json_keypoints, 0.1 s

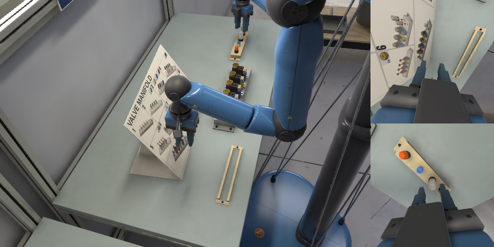R 522 -446 93, 0 0 -100, 96 -27 -1, 39. L 334 310 140, 1 0 -100, -95 -32 -1, 33. Base. Camera -110 828 953, 44 -52 -73, -82 -56 -9
{"right": {"points": [522.4, -445.8, 213.4, 493.4, -437.9, 93.6, 550.2, -453.5, 93.3]}, "left": {"points": [332.9, 310.0, 260.3, 308.6, 301.9, 140.2, 358.4, 318.5, 140.5]}, "base": [0.0, 0.0, 0.000]}

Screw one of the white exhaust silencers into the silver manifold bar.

{"right": {"points": [522.8, -444.9, 201.1, 493.8, -436.9, 81.3, 550.6, -452.6, 81.0]}, "left": {"points": [333.2, 310.0, 260.3, 308.7, 302.0, 140.3, 358.5, 318.5, 140.4]}, "base": [0.1, 0.1, 0.000]}
